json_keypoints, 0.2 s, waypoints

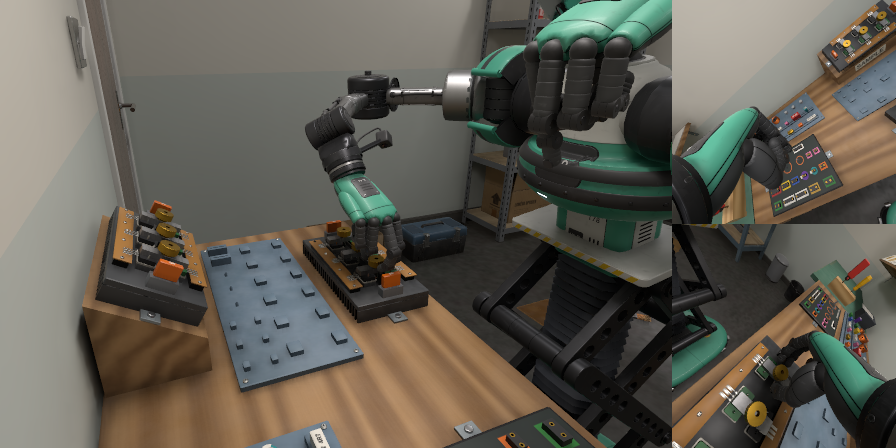R 430 -62 68, -1 0 -100, -21 98 0, 33, tips 15 23 124, 24 71 125, 7 71 125, -10 40 66, -22 39 59. L 431 243 305, 0 0 -100, -100 1 0, 0, tips 21 -44 81, 17 -48 125, 6 -43 74, -10 -40 66, -22 -38 60. Base. Camera 736 500 387, -36 -85 -38, -92 39 0
{"right": {"points": [430.6, -62.0, 188.4, 435.6, -87.9, 68.3, 424.2, -35.7, 68.5], "thumb": [14.9, 22.6, 124.2], "index": [23.9, 71.0, 125.1], "middle": [6.7, 71.2, 125.0], "ring": [-9.8, 40.2, 65.9], "little": [-21.6, 39.0, 59.1]}, "left": {"points": [430.8, 242.6, 425.4, 421.2, 242.8, 305.4, 441.2, 242.5, 305.5], "thumb": [20.8, -43.7, 80.6], "index": [17.2, -47.9, 124.6], "middle": [6.1, -43.3, 74.1], "ring": [-9.9, -40.0, 66.5], "little": [-22.4, -38.4, 60.0]}, "base": [0.0, 0.0, 0.000]}

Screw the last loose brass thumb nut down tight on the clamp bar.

{"right": {"points": [431.5, -61.8, 189.0, 440.9, -78.6, 69.3, 422.8, -48.7, 68.8], "thumb": [14.8, 33.6, 124.2], "index": [23.9, 59.7, 125.1], "middle": [6.1, 60.0, 125.0], "ring": [-9.9, 39.8, 65.0], "little": [-21.4, 39.0, 59.2]}, "left": {"points": [430.2, 242.5, 425.8, 420.9, 242.2, 305.8, 440.9, 241.7, 305.9], "thumb": [21.2, -43.8, 80.5], "index": [17.0, -48.0, 124.7], "middle": [6.1, -43.3, 74.0], "ring": [-9.9, -40.0, 66.4], "little": [-22.4, -38.4, 59.9]}}
